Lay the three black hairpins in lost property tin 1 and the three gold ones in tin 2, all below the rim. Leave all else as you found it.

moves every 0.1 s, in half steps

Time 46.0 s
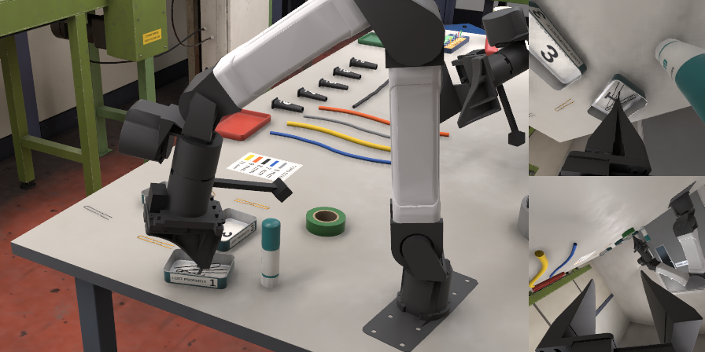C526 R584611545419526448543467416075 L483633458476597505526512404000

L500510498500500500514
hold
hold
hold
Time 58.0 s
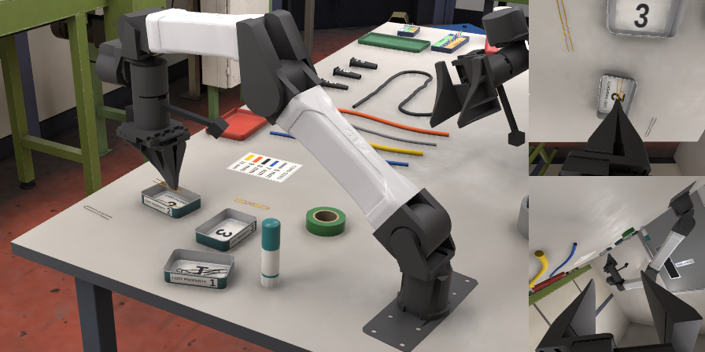C526 R584611545419526448543467416075 L468627508498600501438500422000

hold
L499512496498498500500
L495518495
L497524495
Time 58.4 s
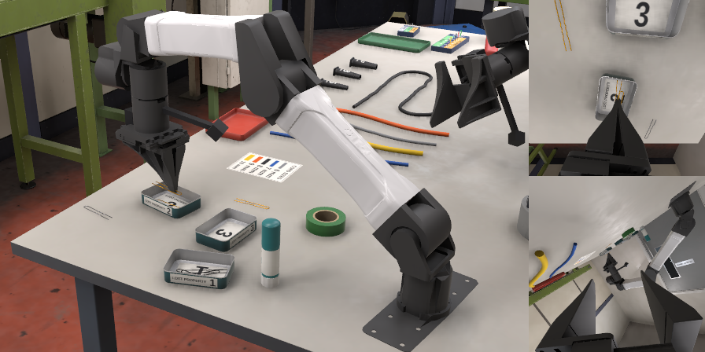C526 R584611545419526448544467416075 L467628508498600501438499422000

L498526498
L500524498
L498518498
L496510499
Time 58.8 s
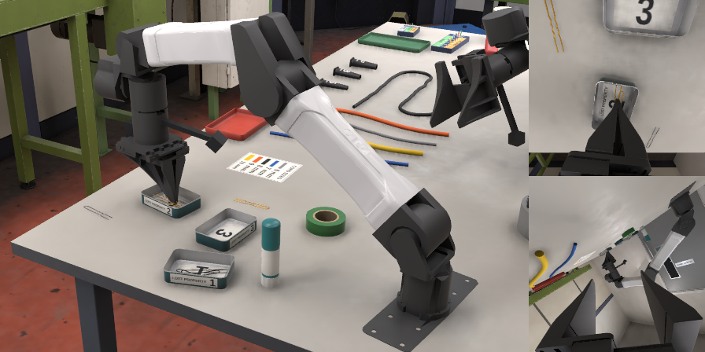C526 R584611545419526448544467416075 L467634508499600500438500421000

L496504499500500502514
hold
L497500495500498502500
hold
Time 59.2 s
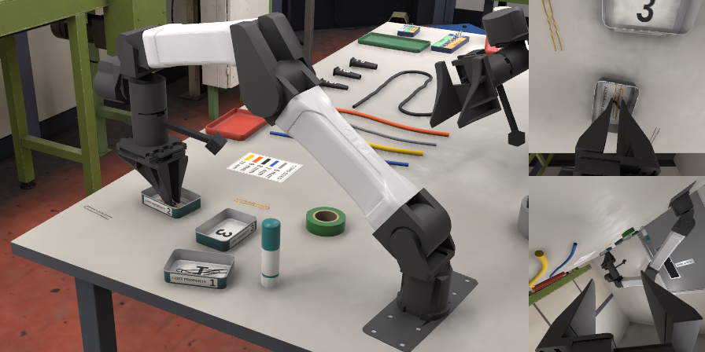C526 R584611545419526448544467416075 L467634508498600500438499421014

hold
hold
L499474508505498507500
L501452516510496514500
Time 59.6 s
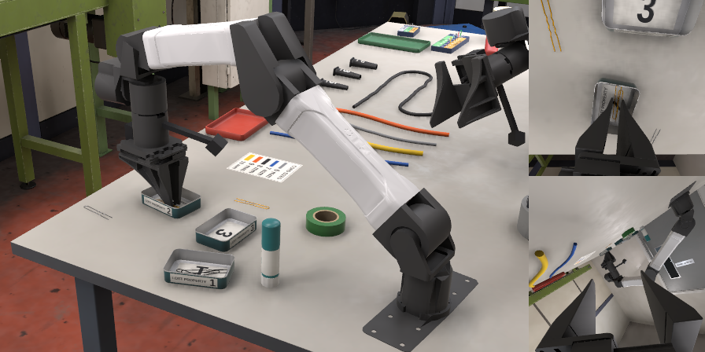C526 R584611545419526448543467416075 L468634508498600501438499421014

L507444518517494519500
L515454517520494522503
L528468511520494524500
L541482508520494522500
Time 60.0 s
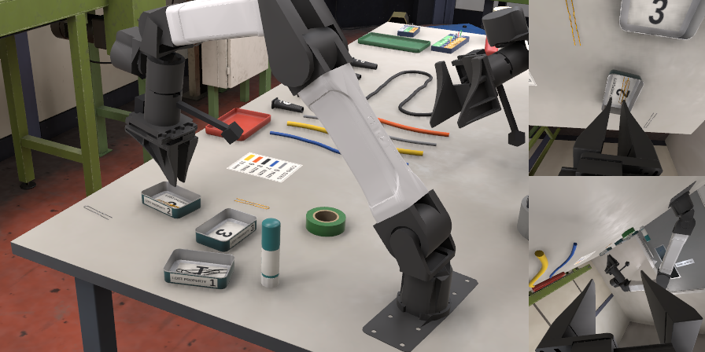C526 R584611545419526448543467416075 L470625511483598513442500419017

L561494499519492516500
L579502492517488507500
L605512495500484488500
L620520502483484468500
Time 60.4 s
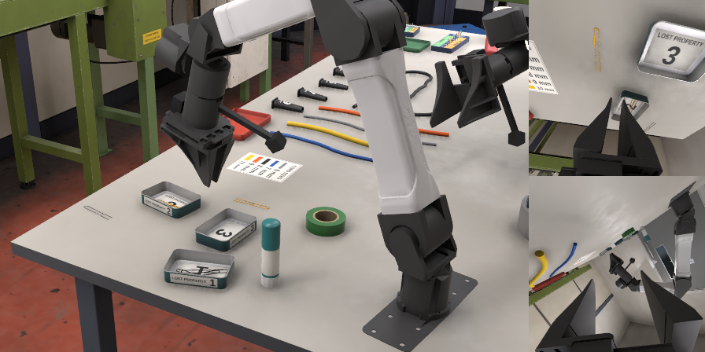C526 R584611545419526448543467416075 L486625511478596519448505415017

L605528505476486465500
L573530499475490471500
L538524501483494483500
L516514503
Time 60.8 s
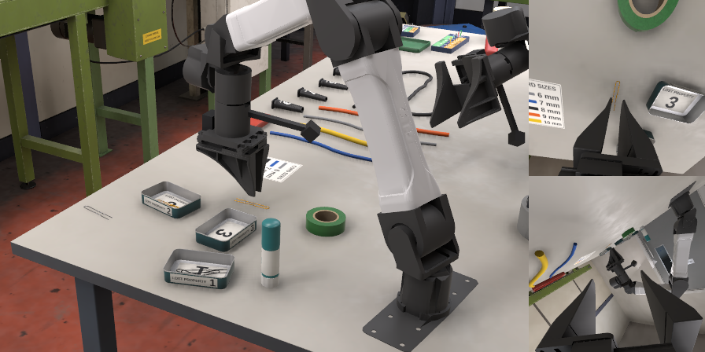C526 R584611545419526448543467416075 L501631511497600503455501411017

hold
hold
L506506501
L508510503500500498500
L508518501
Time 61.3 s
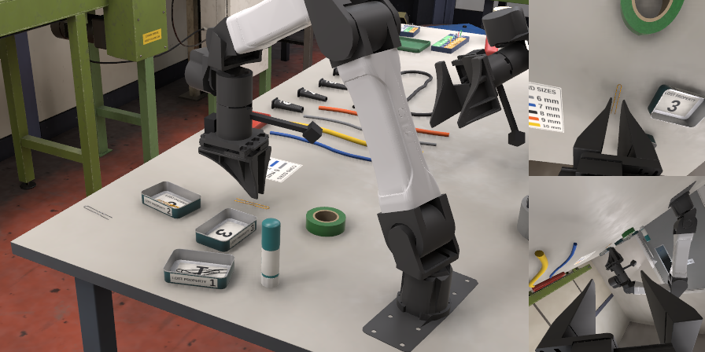C526 R584611544419526448544467416075 L502631511497600503455502411017

L506522499496498497500
L507522497
L504522499497500495500
L502520498496500497500
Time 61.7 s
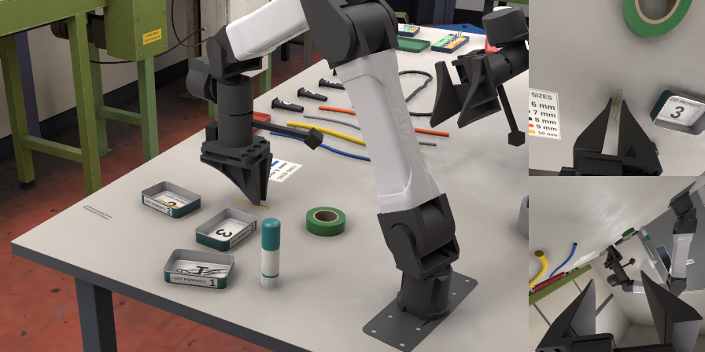C526 R584611545419526448544467416075 L503635511499600502456501410017

L504522499496500497500
L501522496496500497500
L503528494494500497483
L505530495
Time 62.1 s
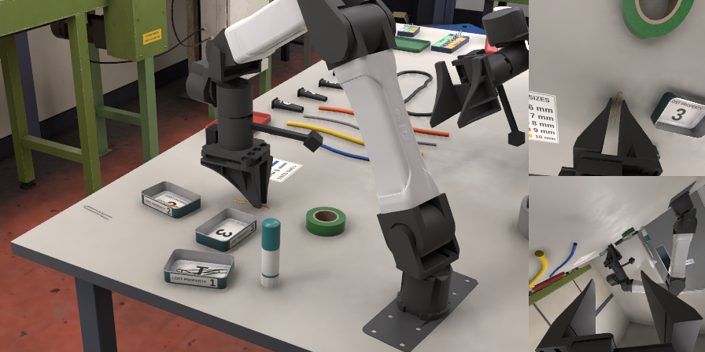C526 R584611545419526448543467416075 L503636511500600501456501410011

hold
hold
hold
hold
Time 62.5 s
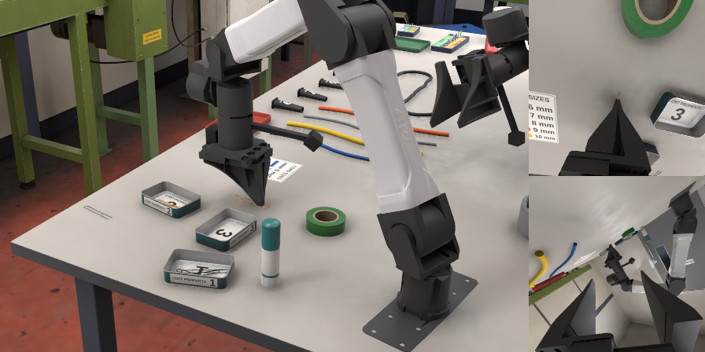C526 R584611545419526448543467416075 L503636511500600501456500410000

L490490500503502505500
L473454503514504513500
L438440503526510527500
L402444502534512539500
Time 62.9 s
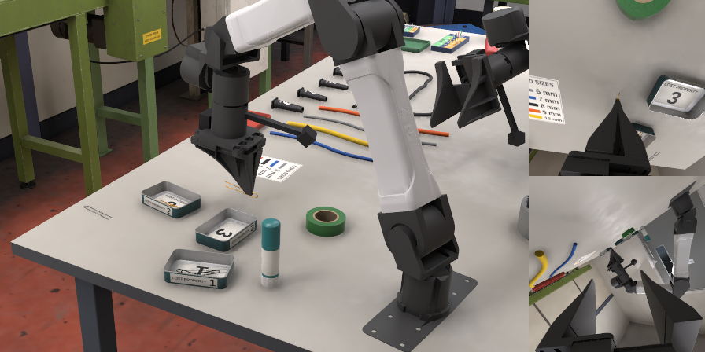C526 R584611545419526448543467416075 L495629511489599511452505413000

L387460504524514535500
L391474504508516522500
L411482506495514507500
L430488505489510496500
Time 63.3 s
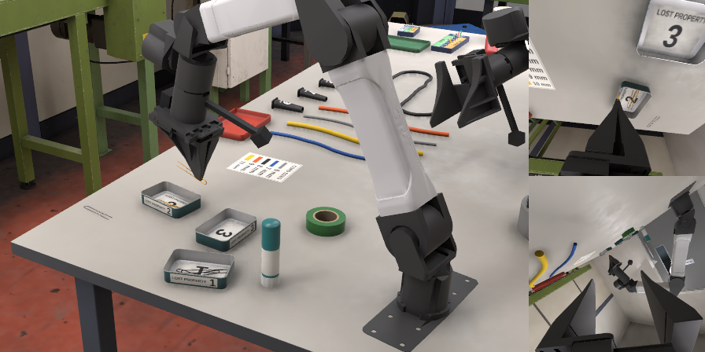C526 R584611544419526448544467416075 L476624512478596518443502418000

L451498499484508487500
L467506492481506482500
L478512486479506480500
L486516485482506478500
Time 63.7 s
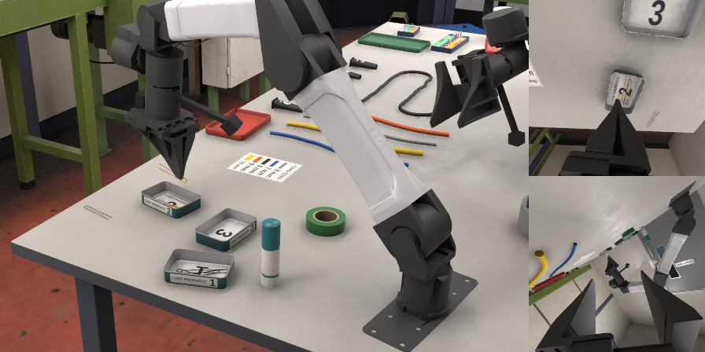C526 R584611545419526448543467416075 L469624511490599507439500420000

L495520485485504481500
L499520486488504486500
L500516488
L499512494495500495500
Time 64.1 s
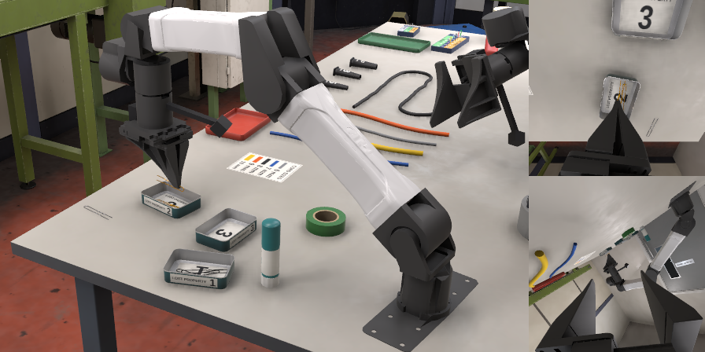C526 R584611545419526448544467416075 L469627509498600501438499422000

L500506498496500497500
L498506498
hold
hold
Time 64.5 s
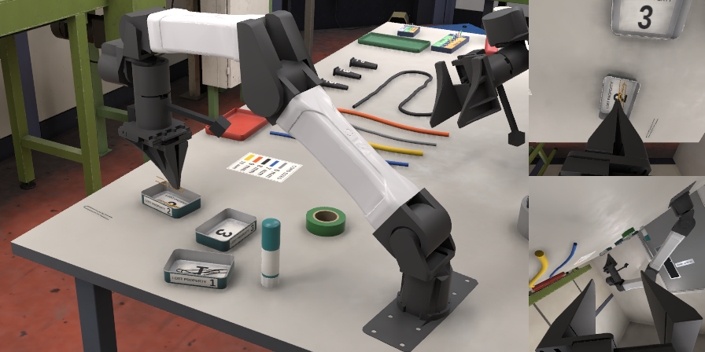C526 R584611545419526448544467416075 L469628509498600501438499422000

L500510498500500500500
L496518497
L499524496
L498522498
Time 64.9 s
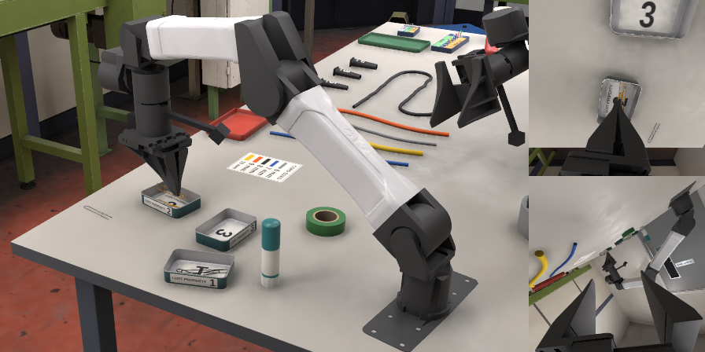C526 R584611545419526448544467416075 L469631509499600500438500422000

L498520498
L496514497
L496506499502500502500
L498502500502500502514
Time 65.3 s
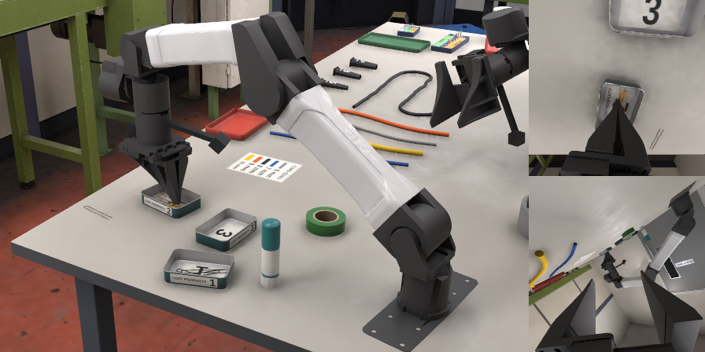C526 R584611545419526448543467416075 L469634509499600501438500421001

hold
hold
L496496497
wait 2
L496474501505500507500
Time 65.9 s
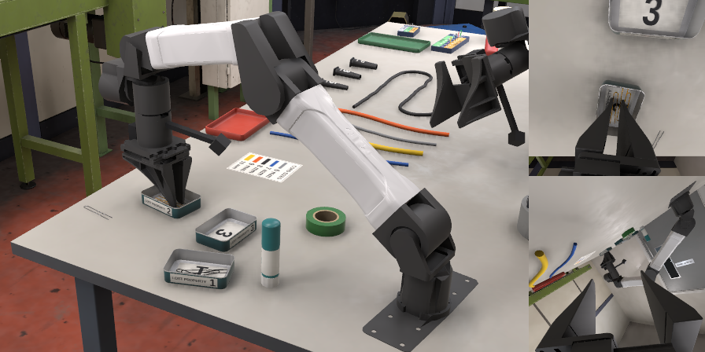C526 R584611545419526448544467416075 L469635509499600500438499421014

L493456505510500514500
L491448502514500521500
L494454501518500524500
L503464496520500526500
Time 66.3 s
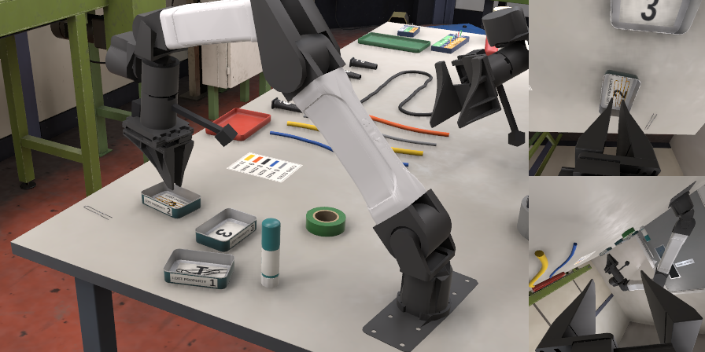C526 R584611545419526448543467416075 L468626510485598511438499422014

L510472492519500528500
L519478483520498526500
L524482478520498526500
L533482476518500526500
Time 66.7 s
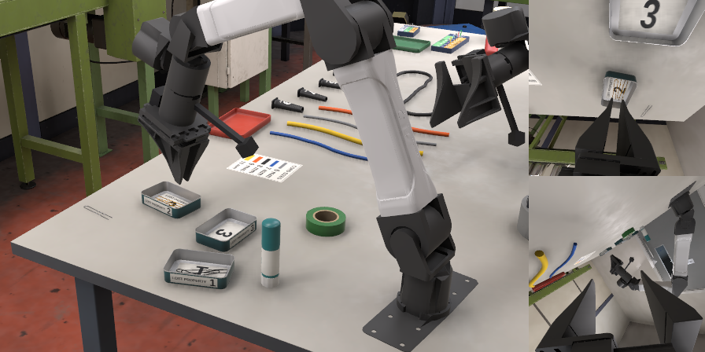C526 R584611545419526448543467416075 L472622507468592523439499421014

L540480473518500524540
L543474467518500524540
L549468466516500523540
L546460462512500521537
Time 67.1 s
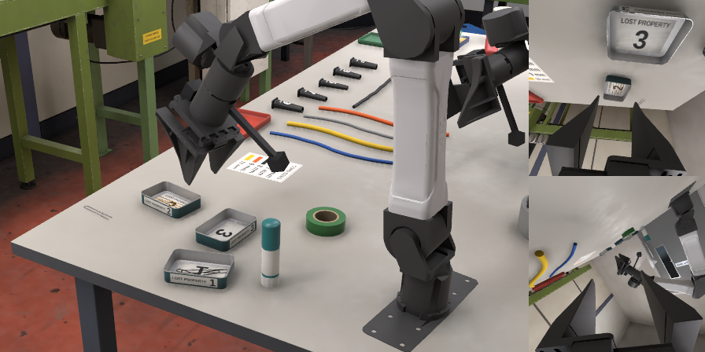C526 R584611545419526448543467416075 L481616500454582534439498421066

L545458466511500516500
L540456471510500514500
L529460477506500509500
L517474487
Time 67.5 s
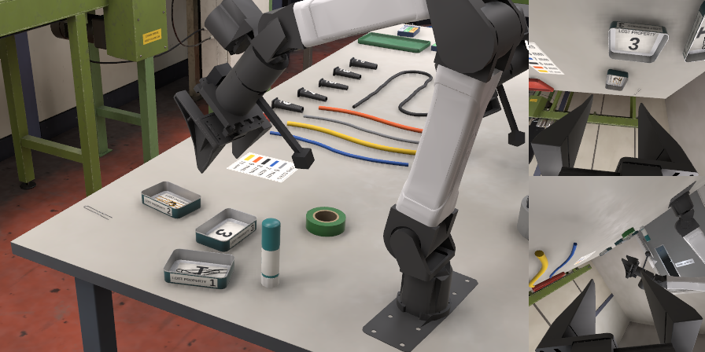C526 R584611545419526448544467416075 L487607495447576539439498421075

hold
hold
hold
hold
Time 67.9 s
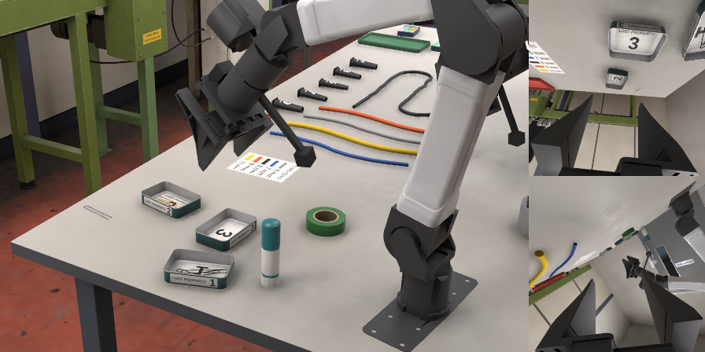C526 R584611545419526448544467416075 L487607495447576539439498421075

hold
hold
hold
hold
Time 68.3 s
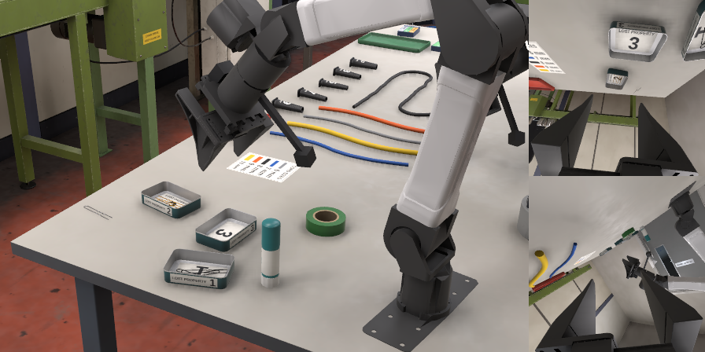C526 R584611545419526448544467416075 L487607495447576539439498421075

done
